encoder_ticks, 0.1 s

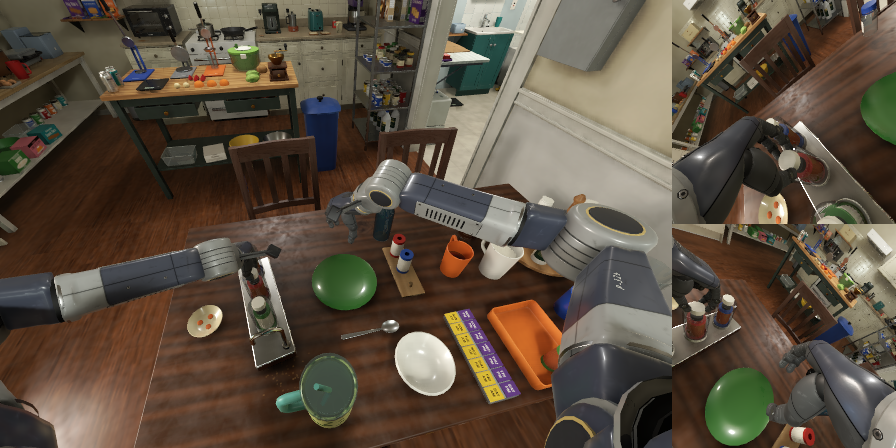R joints 31 83 -90 86 66 -56 28, 572 -52 289, 0 0 -100, 85 53 0, 57, tips 15 11 124, 24 83 126, 6 83 125, -10 40 66, -22 39 60. L joints 47 80 -112 96 37 -58 81, 537 200 179, 0 0 -100, -99 -16 0, 22, tips 15 -27 124, 26 -65 125, 1 -63 125, -11 -43 56, -22 -42 51. Torso joints 664. Base. Camera 115 -4 778, 70 -5 -71, -7 -100 0
2403,2992,1024,3027,2803,1410,2369,57,15,11,124,24,83,126,6,83,125,-10,40,66,-22,39,60,2577,2956,771,3144,2471,1392,2975,22,15,-27,124,26,-65,125,1,-63,125,-11,-43,56,-22,-42,51,664,0,0,2048

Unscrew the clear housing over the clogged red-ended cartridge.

2402,2992,1024,3025,2804,1411,2368,56,15,11,124,24,84,126,6,83,125,-10,40,66,-21,39,60,2473,2896,842,3087,2463,1123,3228,7,21,-68,104,20,-42,116,5,-44,115,-11,-44,55,-21,-42,51,665,0,0,2048
